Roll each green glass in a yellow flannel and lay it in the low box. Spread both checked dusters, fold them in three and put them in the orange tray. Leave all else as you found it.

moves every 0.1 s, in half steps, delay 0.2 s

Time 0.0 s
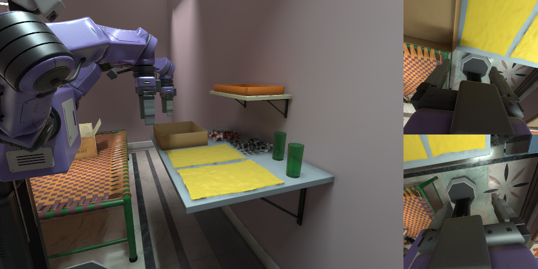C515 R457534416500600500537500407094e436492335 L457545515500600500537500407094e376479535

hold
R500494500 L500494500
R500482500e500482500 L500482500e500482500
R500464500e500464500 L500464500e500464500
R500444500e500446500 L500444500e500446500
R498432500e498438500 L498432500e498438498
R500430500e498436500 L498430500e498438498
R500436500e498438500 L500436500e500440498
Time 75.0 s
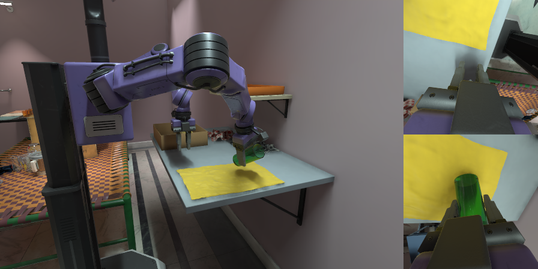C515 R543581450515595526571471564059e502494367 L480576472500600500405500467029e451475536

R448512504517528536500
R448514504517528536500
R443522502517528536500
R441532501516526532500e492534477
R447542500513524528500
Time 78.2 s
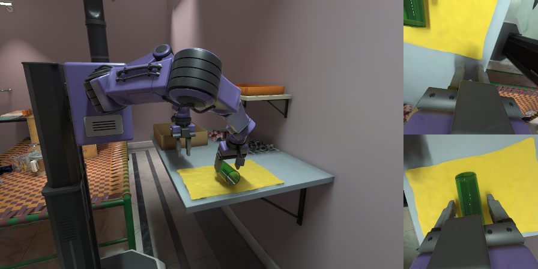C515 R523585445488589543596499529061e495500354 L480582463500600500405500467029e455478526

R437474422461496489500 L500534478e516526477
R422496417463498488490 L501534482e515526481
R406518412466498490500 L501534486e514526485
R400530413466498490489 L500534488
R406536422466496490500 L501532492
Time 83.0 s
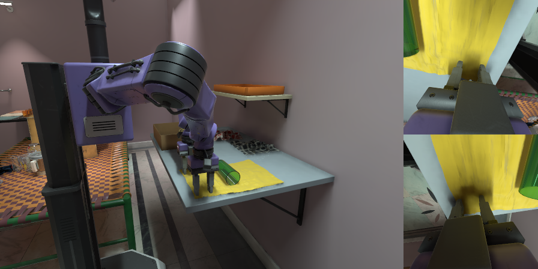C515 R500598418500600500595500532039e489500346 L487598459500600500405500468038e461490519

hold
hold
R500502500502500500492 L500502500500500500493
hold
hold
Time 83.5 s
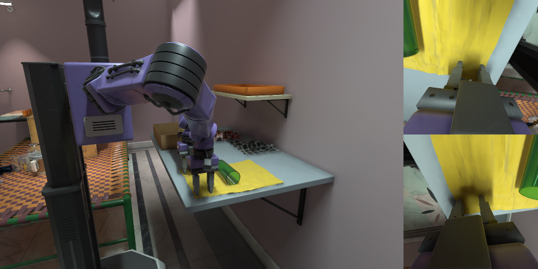C515 R500598418500600500595500532039e489501346 L487598459500600500405500468038e461491520

hold
L502502502
R502502502500500500496 L502502502500500500494
hold
hold
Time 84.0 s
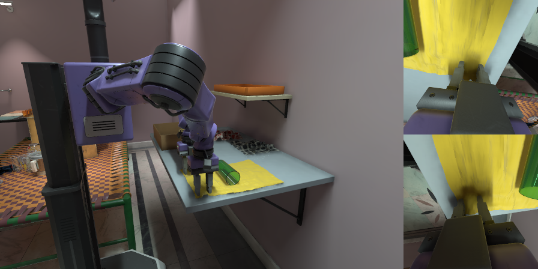C515 R500598418500600501595500532027e488501345 L487597459500600500405500468026e461491520

hold
R502502500500500500493 L500502502500500500495
hold
R502502500500500500495 L500504502500500500493
hold
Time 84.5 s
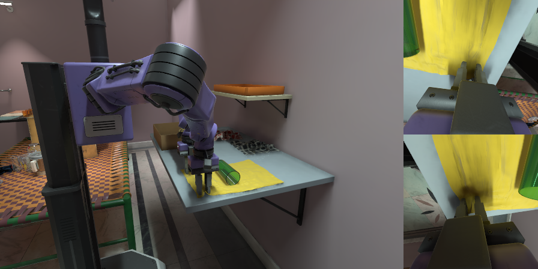C515 R500598418500600501595500532020e488501346 L487597459500600500405500468021e461491520

L500504502
R502502500500500500494 L502504502500500500495
hold
R502502500500500500495 L500504502500500500495
R502502502500500500495 L500504502502500502495
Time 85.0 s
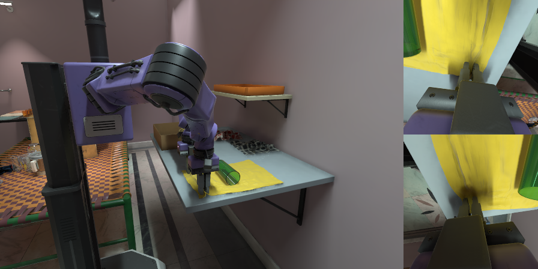C515 R500598418500600501595500532010e489501346 L487597459500600499405500468011e461490520

hold
hold
R502504500 L500504500500500500500
hold
hold
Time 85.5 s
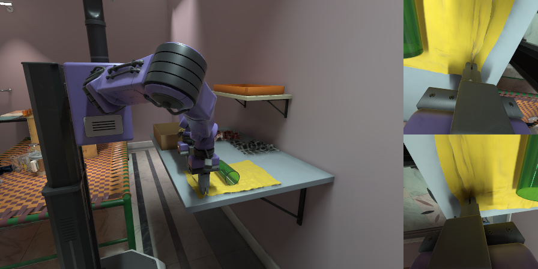C515 R501598418500600501595500532003e489501346 L487597459500600500405500467003e461491520

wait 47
R504494499 L504494501
R506482501 L507482503
R511464504 L513464504
R515448505 L515448505
R518440507 L518440507
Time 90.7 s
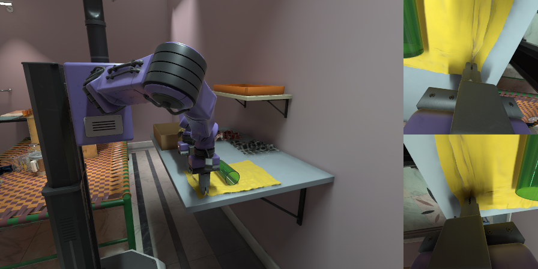C515 R501596418500600501595500532003e488500345 L488596459500600500405500467003e461489520

R522440508 L522438508
R526442509 L528442509e491482518
R532446510 L532444510
R539450511e503482508 L539450513
R543454514e508482513 L543454514
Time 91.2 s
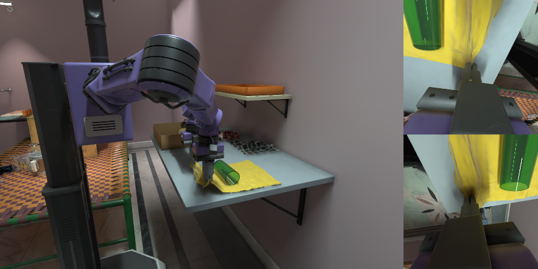C515 R506585420500600501595500532003e486497344 L492584461500600500405500468003e459484524

R550462515 L550462517
R554468516 L554468516
R558478518 L558478518
R559486520 L559486520
R561496521 L561496519
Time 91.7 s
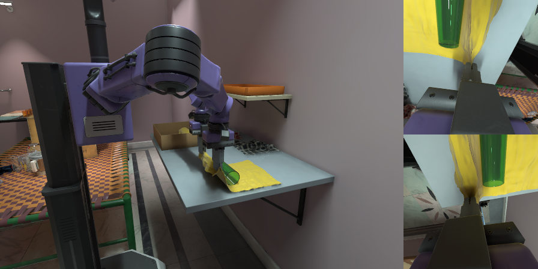C515 R515576423500600501595500532003e489492348 L502576464500600500405500468003e458484525

R561508519 L561506521e513532494
R559520520 L559520520e515542493
R554532516 L554532516
R548530516 L548532516
R543524514e524512532 L543526514
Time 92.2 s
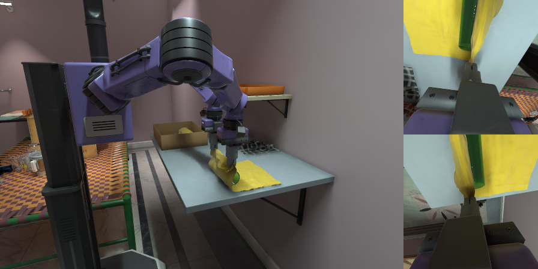C515 R526576426499600501595500532003e494490355 L513576467500600500405500467003e460489524

R539514513 L539518513
R534512510 L535514512
R528514509 L528516509
R521516506 L521516506
R515516505 L515518503
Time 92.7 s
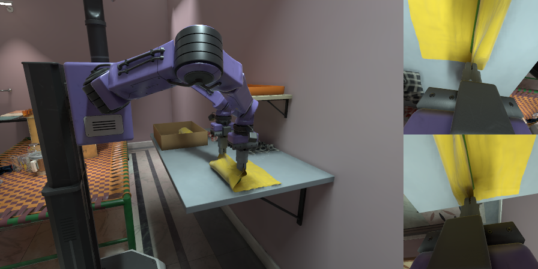C515 R536581429500600501595500532003e499492362 L523581470500600500405500468003e463497521

R509514502 L509514502
L505510503
hold
R500502500
L500500500
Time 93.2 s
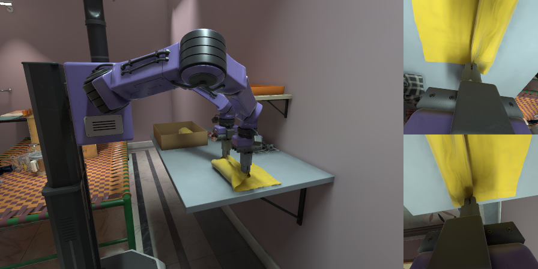C515 R538584430500600501595500532003e500492364 L525584471500600500405500468003e463499519

hold
hold
hold
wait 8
R502502502500500500509 L502502502500500500509
R507504503500500500521 L507504503500500500521
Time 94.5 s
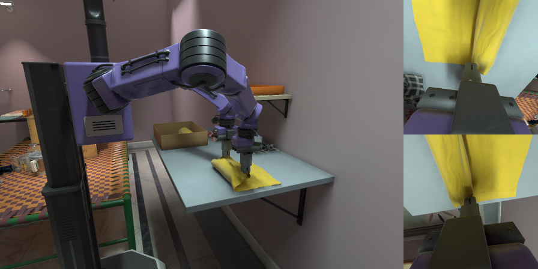C515 R538584430500600501595500532003e500492364 L525584471500600500405500467003e463499519

R513508506 L513508504
R520510507500500500505 L518510507500500500504
R526510507 L526510507
R530508509 L532508510
R532500510 L534502510
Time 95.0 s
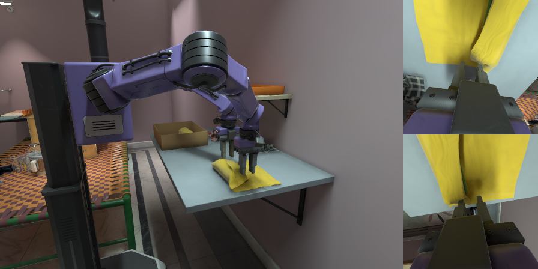C515 R541586431500600501595500532029e502493367 L528586472500600500405500468028e464502518

R530494511 L530494511
R520492509 L520492507
hold
hold
hold
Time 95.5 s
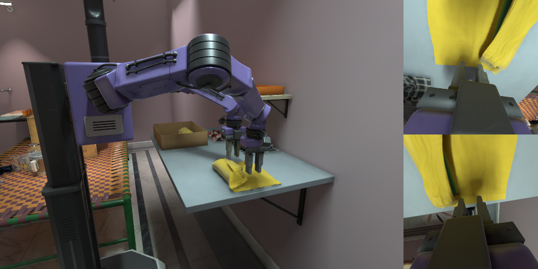C515 R546585433500600501595500532029e503493370 L533585474500600500405500467028e464505515

hold
R502488500 L502496502
R504474501e497496494 L502490502
R506454501 L503482504
R504446501 L501478504
R502450502502508498500 L501476506
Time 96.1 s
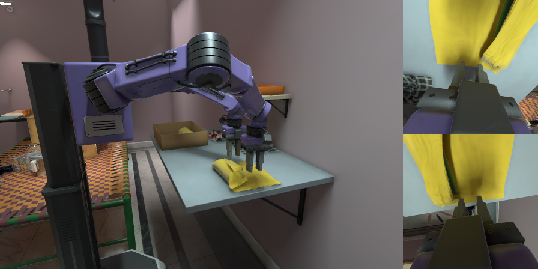C515 R547582433500600501595500532029e503493370 L534584474500600500405500467028e464505514

R499462504506518497504 L499476506
R493476505509530494500 L499476508
R489484506511538494503 L499476508
R481488508513542494500 L498480511
R477488508513544494503e482494469 L496482511e497492517
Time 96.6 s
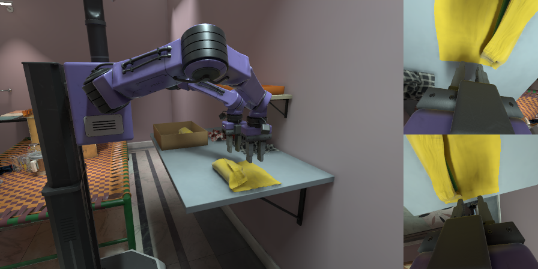C515 R546574434503600505598496519036e500489367 L534579475500600500405500467028e464501516

R472488511515544493500 L494486511
R467490510513544494503 L494488511500500500503
R464492513515544491500 L492490514
R461494511513544492500 L491490516
R462494513515544491500 L485492519
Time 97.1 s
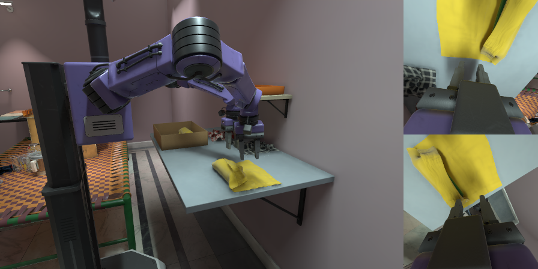C515 R541572435511599512599491487042e497487361 L533576477500600500405500467031e463499519

R462494513515544493505 L484492523500500500503
R464496513515544493500e485492484 L480492524
R466498512513544494500e490496490 L478492526
R468500512513544494500 L475494527
R470500512513544494500 L473494531500500500503
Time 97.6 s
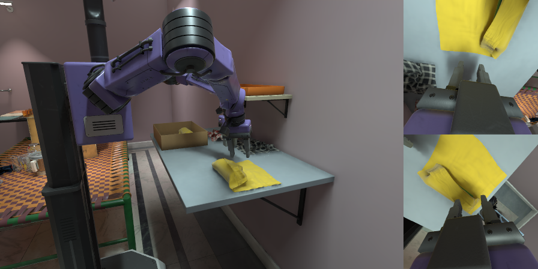C515 R533571438521596517589488457047e493485357 L529575482500600500405500468034e462496525

R470504512515544493500 L470494534
R470506514515544493503 L468494534
R470510514515544493500 L464494537
R470514514513544494500 L462496538500500502503e477484549
R470516514513544494500 L461496542
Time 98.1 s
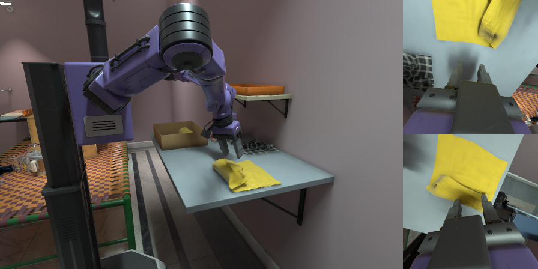C515 R528572440530594518573490433050e492484357 L524574488501600500405501468037e459492532

R470518514513546492500 L459498544
R468520514515546491500e520500533 L457498545
R468522514515544491500 L457498545
R472520513513538494500 L462498538
R480516512511528496500 L471498530500500500503
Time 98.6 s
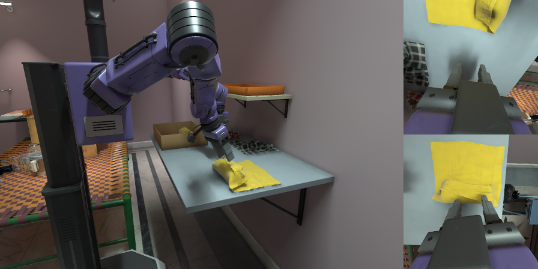C515 R521576443542590515545494411050e496482363 L515573497500600500405500467040e453487544

R489510506508518497500 L481500520
hold
L496500503
hold
hold
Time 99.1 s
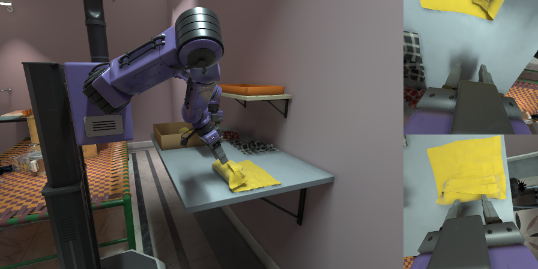C515 R518578445546588514533498406050e498483367 L511573501500600500405500467043e449485548

hold
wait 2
R496502499496500509504
R491506498493502516510
R485510497489502528500
R483514495487504537507
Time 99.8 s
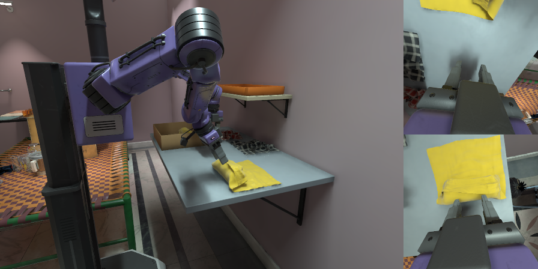C515 R518578444544589513533497406060e498482368 L511573501500600500405500467043e449485548

R483514495486504543500
R483514495484504546506e510502521
R485512497484504546500e513506524
R487510496486504543500e515514524
R496506503490502532500e514514520
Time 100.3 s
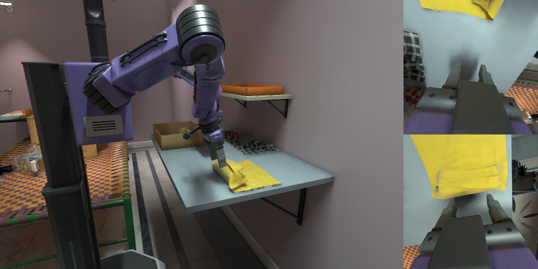C515 R515581443519598503532497405073e500481372 L511573501500600500405500467043e449485548

R509506504493502520500
R522504508
R532502510
R537500512
R541500513500500500500
